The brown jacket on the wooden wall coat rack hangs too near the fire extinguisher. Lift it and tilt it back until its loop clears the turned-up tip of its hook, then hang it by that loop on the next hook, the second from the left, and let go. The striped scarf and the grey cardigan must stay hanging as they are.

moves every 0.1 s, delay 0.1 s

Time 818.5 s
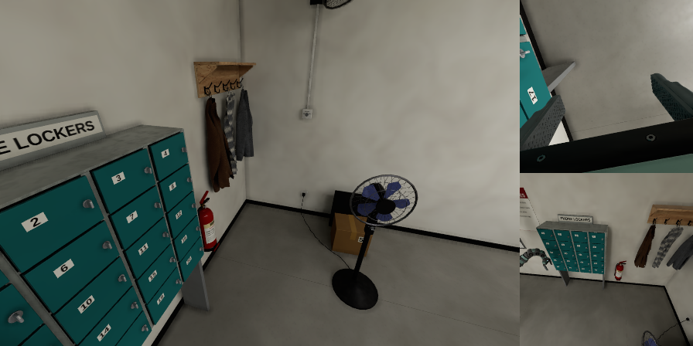C527 R399701290500600500596500471110e418634240

hold
R500497500
R500491500e500491500
R500484500e500483500
R500477501e500477500
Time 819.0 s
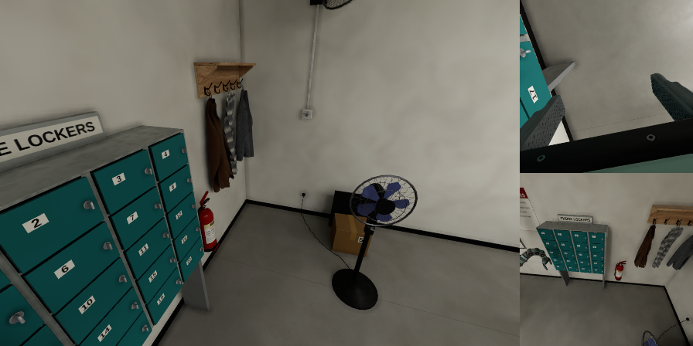C527 R399701290500600500596500471110e418634240

R500473500e499474500
R499471500e499473500
R500472500e499473501
R500477501e500477501
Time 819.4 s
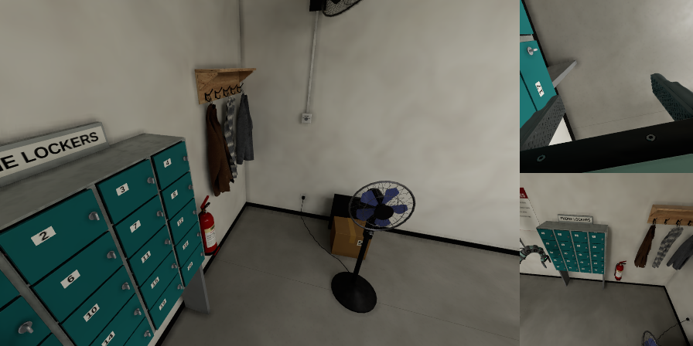C527 R399699290500600500596500471110e418633240

R500479501e500479501
R500479500e500479500
R500482500e501480499
R500490500
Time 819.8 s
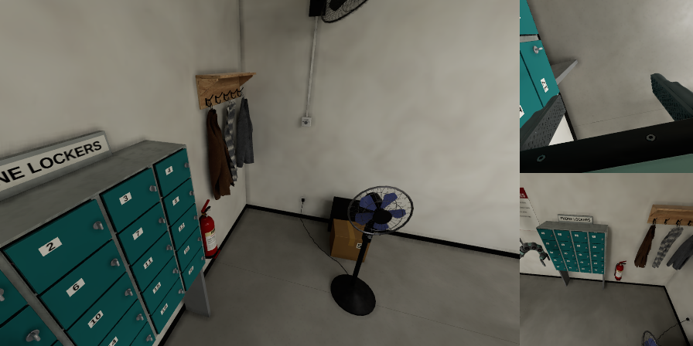C527 R399700290500600500596500471110e418634240

hold
hold
hold
hold
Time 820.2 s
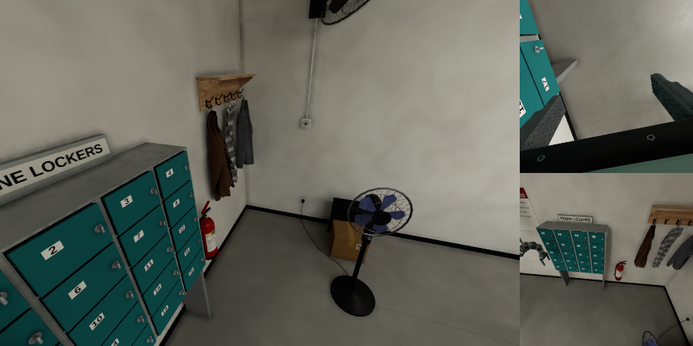C527 R399700290500600500596500471110e418634240

hold
R501498508501500503460
R502497518503501506460
R505493532506502509460
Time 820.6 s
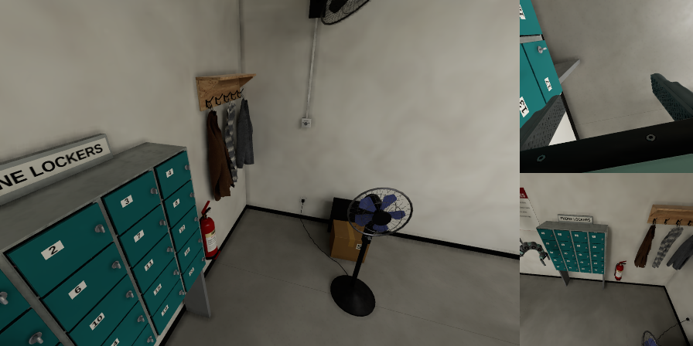C527 R399700293496600502595505471109e419634241

R506489542509501512460
R510485550511501513466
R513482550513502514500
R516479549513502513500
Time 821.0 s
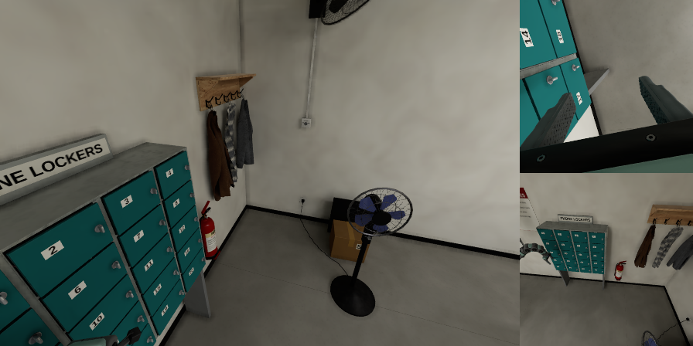C527 R403694313478596517592526471073e426634248

R518478547514501511500
R521475546514501510500
R524473542515501510500e520514515
R526470540515501509500e524519515
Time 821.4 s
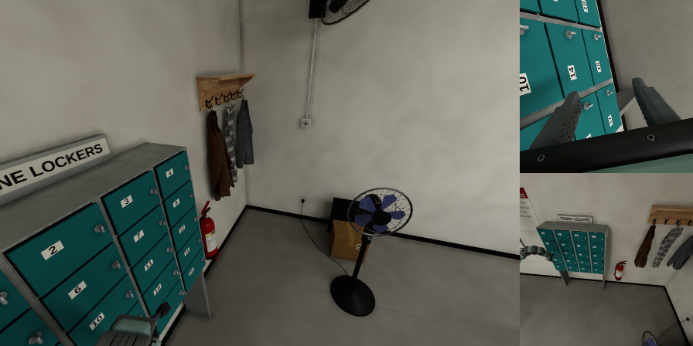C527 R411684332464586535586546477066e434636254

R527468538516501507500
R528468534515501506500
R531466532515501506500
R533464530516501506500
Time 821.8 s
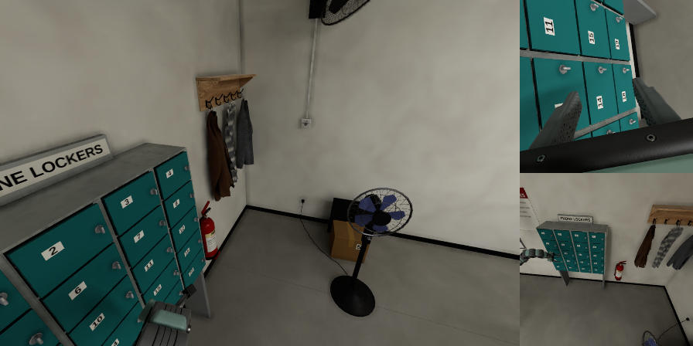C527 R424670347456573553581558487066e443638260

R533464527516501505500
R534463523516500504500
R535461521516500503500
R536461517517500503500
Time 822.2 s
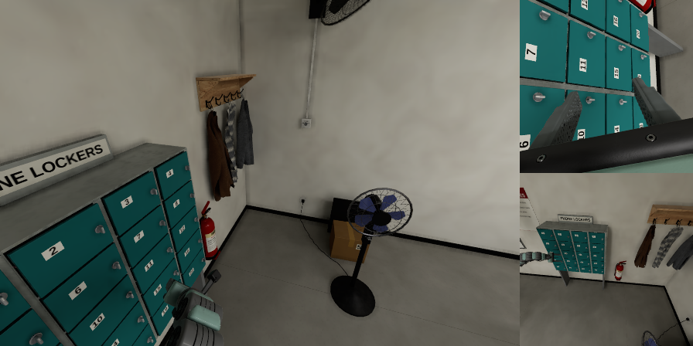C527 R438654357452556568577564501066e452637263

R536460514517500502500
R538460510517500502500e526505507
R537458507517500501500e527506507
R537459502517499500500
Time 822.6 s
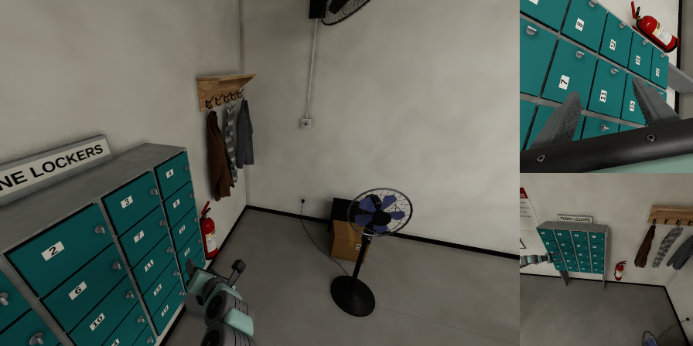C527 R454636362451536579575564517066e462638266

R535458499517499500500
R536458495518499499500e529505504
R535458491518499498500e530506503
R535459487518498497500e531505502
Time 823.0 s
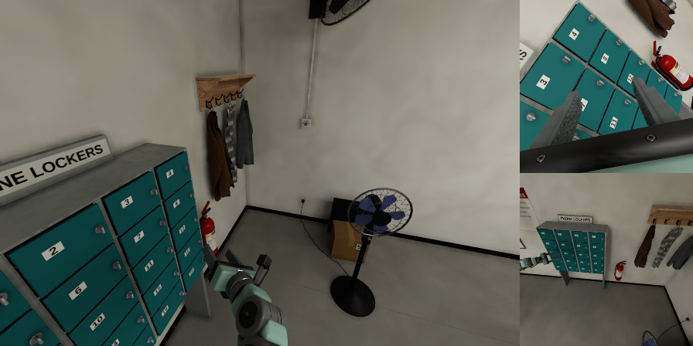C527 R469619360450516585576556534066e473639268

R532459483518497497500e536509502
R529462479518497496500e541515500
R526464475518497495500e544517497
R523467470517496494500e545516494
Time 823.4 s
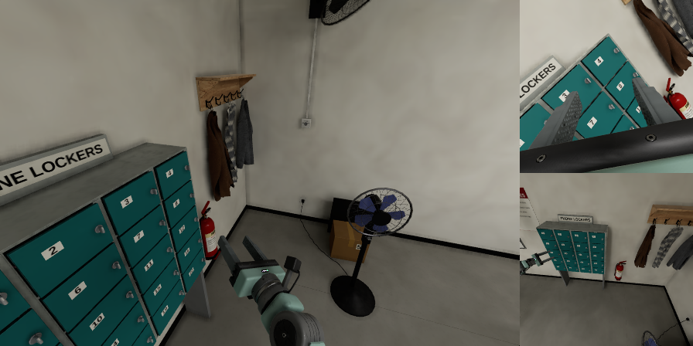C527 R482602351447497585577540549066e490644268

R521470467517495494500e546515492
R517473463517494493500e546514489
R514476460516494493500e546513486
R511482456515493492500e546513483
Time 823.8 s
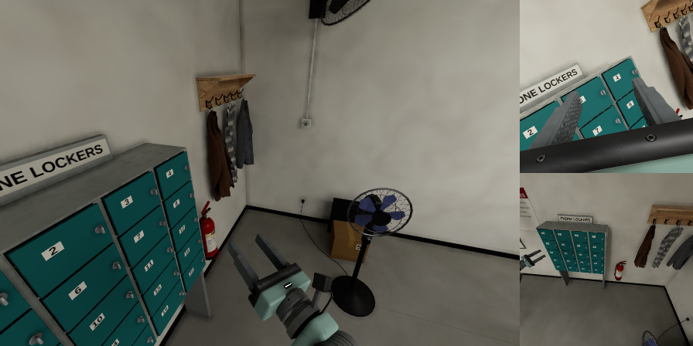C527 R490591336441483579577519562066e509650263

R508487456514493492500e544511481
R505493464510494493500e536509482
R502496475507495495500e526505486
R501498487e513503493
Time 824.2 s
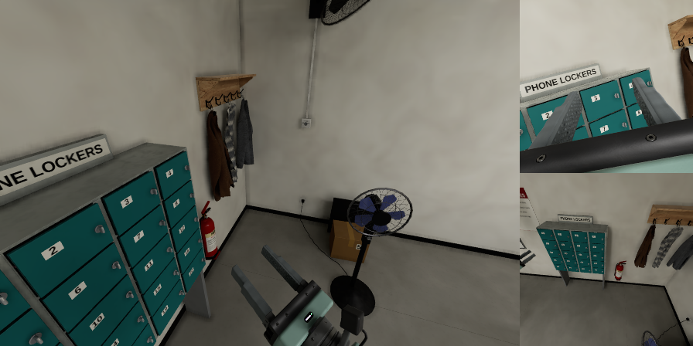C527 R492587321433478571572501569066e524654256

hold
hold
R500499500
hold
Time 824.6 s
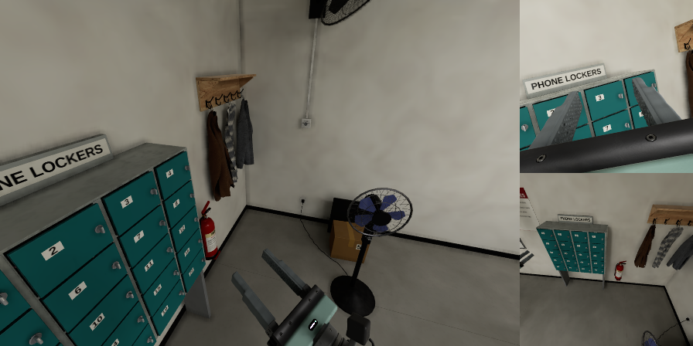C527 R492587320432478570572500570066e525654255

B501500500
B503501500
B507501501
B511502502
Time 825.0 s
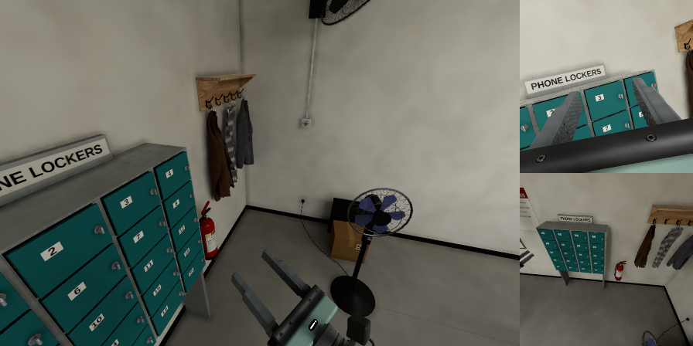C527 R492587319432478570572500570066e525654255

B514503502
B517503502
B521503503
B525504503
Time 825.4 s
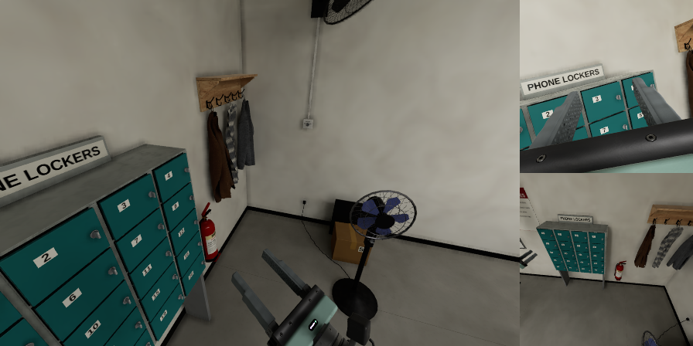C527 R492587319432478570572500570066e525654255

B528505504
B531506504
B534507504
B537507505
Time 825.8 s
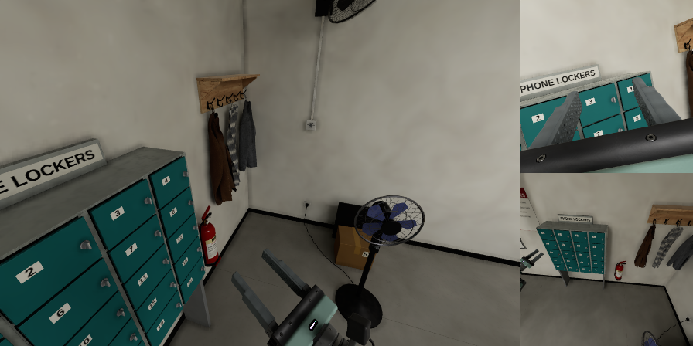C527 R492587319432478570572500570066e525654255

B540507506
B543508506
B546509506
B549509506
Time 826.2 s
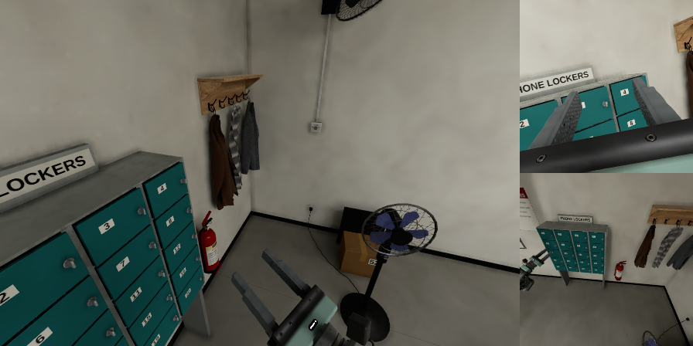C527 R492587319432478570572500570066e525654255

B551509507
B554510507
B556511507
B558511508
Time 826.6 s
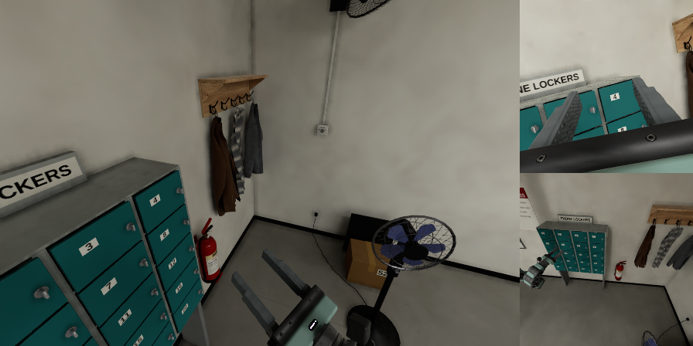C527 R492587319432477570572500570066e525654255

B560511508
B563512508
B565512508
B566512509
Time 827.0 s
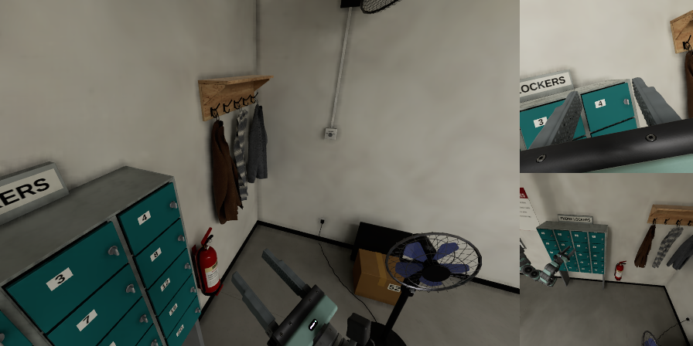C527 R492587319432477570572500570066e525654255

B567513509
B568513509
B570513509
B571513510
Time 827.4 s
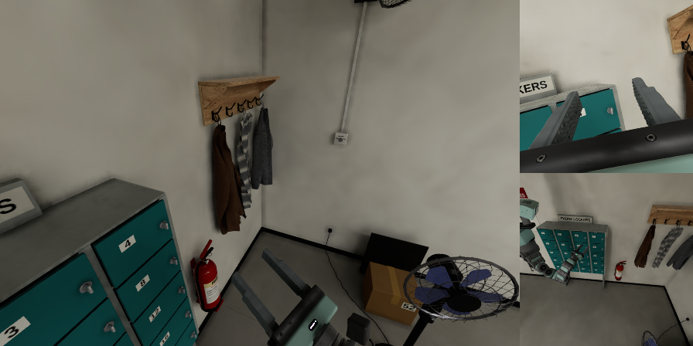C527 R492587319432478570572500570066e525654255

B572514510
B572514510
B573514509
B573514509
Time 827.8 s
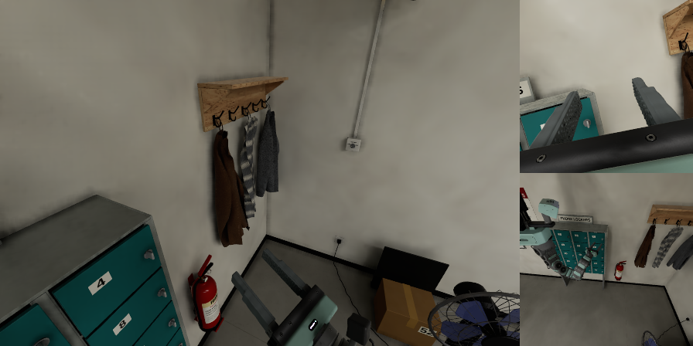C527 R492587319432478570572500570066e525654255

B573514510
B573513510
B573513510
B573514510
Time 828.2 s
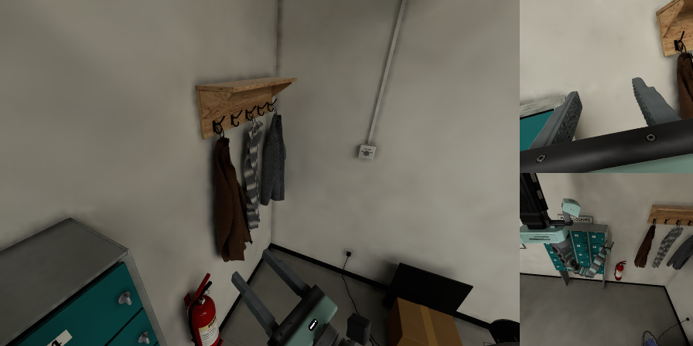C527 R492587319432478570572500570066e525654255

B572514509
B571513509
B570513509
B570513509
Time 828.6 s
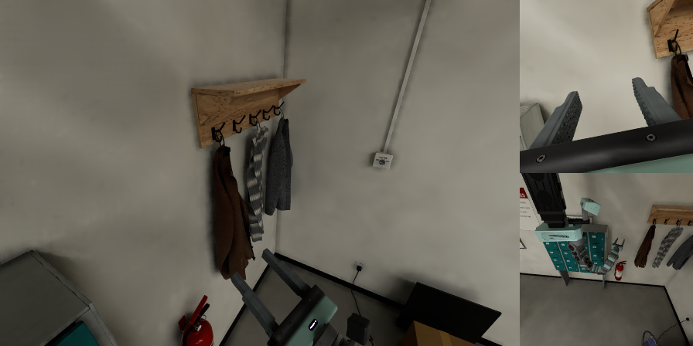C527 R492587319432477570572500570066e525654255

B568513509
B567513509
B565513509
B564512509
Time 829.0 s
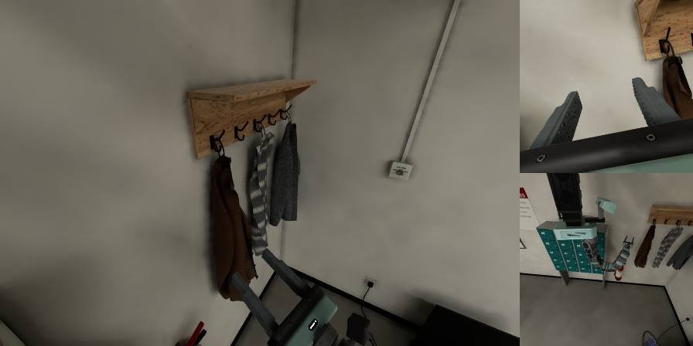C527 R492587320432477570572500570066e525654255

B562511508
B560511508
B557511508
B555510507
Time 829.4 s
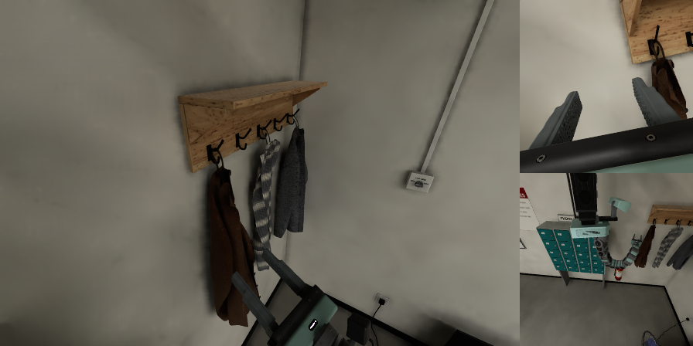C527 R492587320432477570572500570066e525654255

R500500500 B553510507
B550510507
B548509506
B545508506
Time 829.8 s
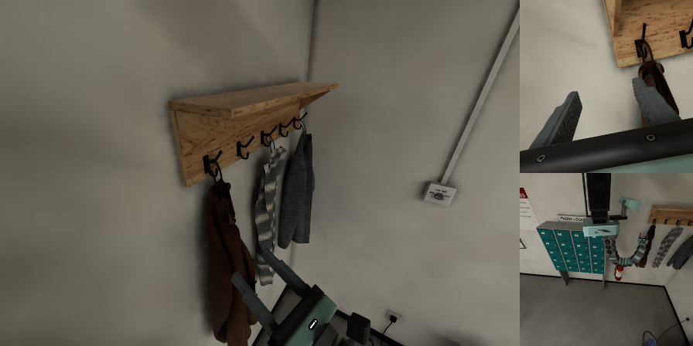C527 R492587320432477570572500570066e525654255

B542507506
B539507505
B536507504
B533506504
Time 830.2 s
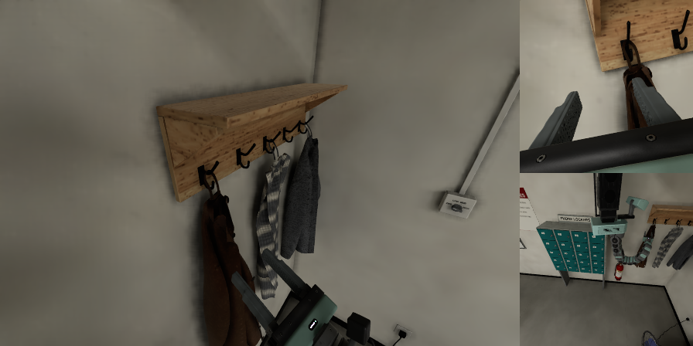C527 R492587320432477570572500570066e525654255

B530505504
B526505504
B523505503
B520504503
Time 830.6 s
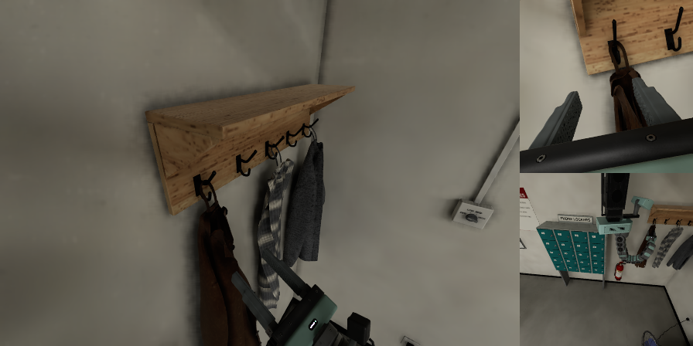C527 R492587320432478570572500570066e525654255

B516503502
B512502502
B509501501
B506501501
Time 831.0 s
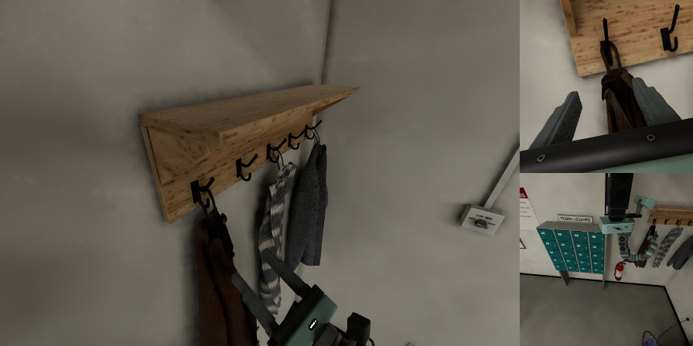C527 R492587320432478570572500570066e525654255

hold
hold
hold
hold
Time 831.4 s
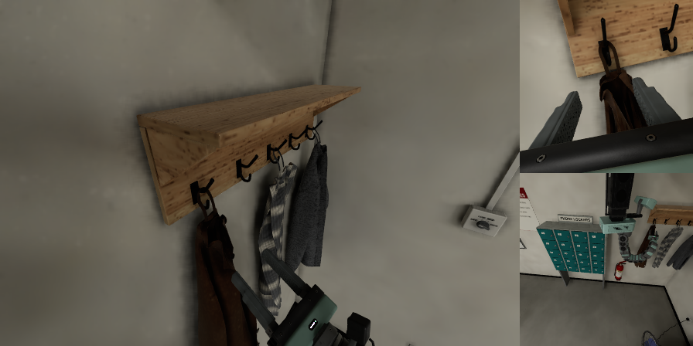C527 R492587320432478570572500570066e525654255

R495503504501500501500
R489507510503500503500
R480513517505500505500
R473517522506500506500
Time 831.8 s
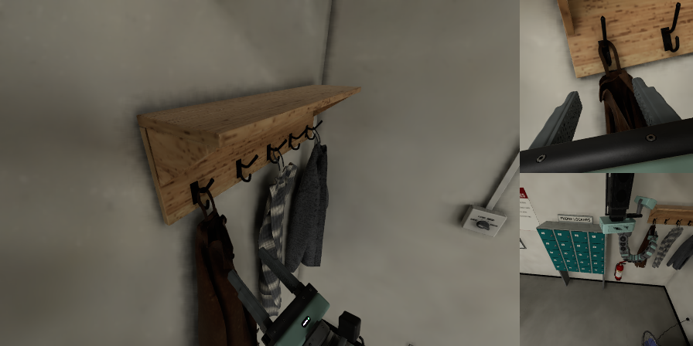C527 R488589324433472569571500570066e519658255

R470519524506501506500
R471517525506501506500
R472512526505501505500
R474505525503501503500
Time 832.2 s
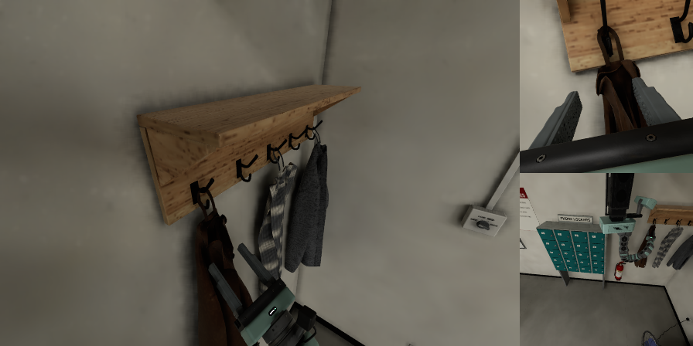C527 R476596334435461566571500570066e504666255

R477498522501501502500
R481496519
R487495514
R493496508
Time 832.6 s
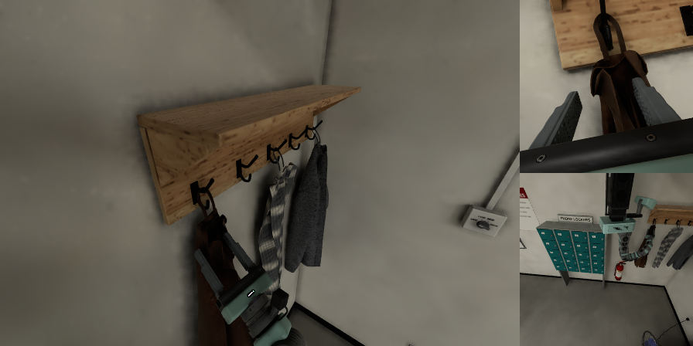C527 R467594342437459566572500569066e499665259

R497498503
R499499501
hold
R500500500500500500460
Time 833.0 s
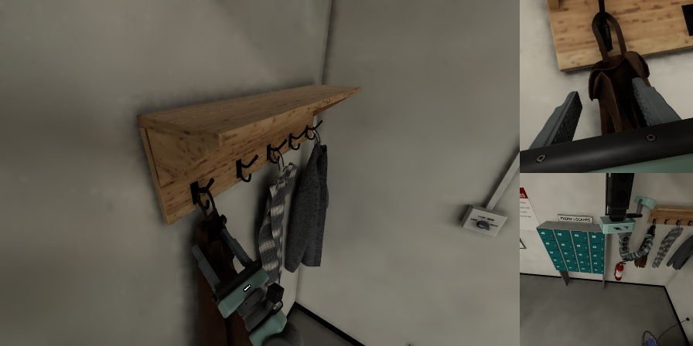C527 R467594343437459566572500569066e499665260

R500500500500500500460
R500500500500500500460
hold
R500500500500500500460
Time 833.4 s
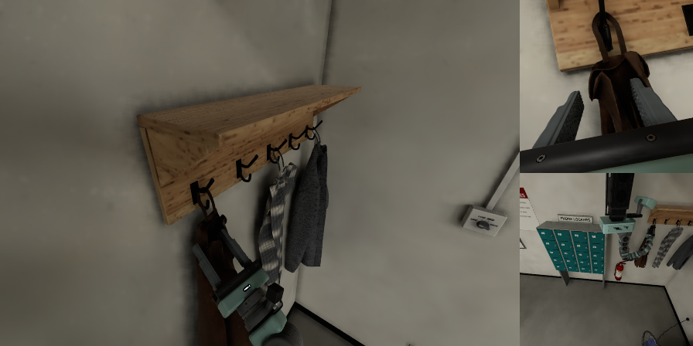C527 R467594343437459566572500569052e499665260

R500500500500500500460
R500500500500500500460
R500501501500500500463
hold
